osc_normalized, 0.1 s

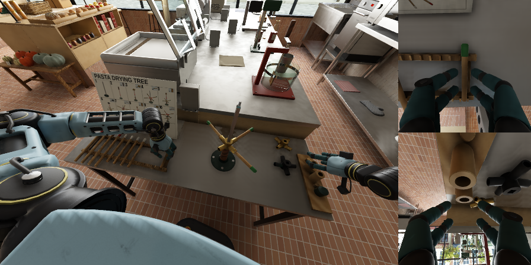R 555 -333 869, 65 23 -72, -34 94 0, 45, tips 18 -31 131, 19 31 131, -19 30 131, -19 -30 131. L 356 292 827, 0 0 -100, 15 -99 1, 22, tips 19 19 131, 19 -19 131, -19 -19 131, -19 19 131. Base. Camera 123 28 1372, 58 24 -78, 37 -93 0

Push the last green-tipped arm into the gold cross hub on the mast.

[0.000, 0.000, 0.000, 0.000, 0.000, 0.000, 0.19, 0.000, 0.000, 0.000, 0.000, 0.000, 0.000, 0.000, 0.000, 0.000, 0.000, 0.000, 0.000, 0.008, 0.002, -0.027, 0.000, 0.000, 0.000, 0.65, 0.000, -0.023, 0.000, 0.000, 0.013, 0.003, 0.000, 0.016, 0.000, 0.000, -0.019, 0.000, 0.000, 0.000, 0.000]
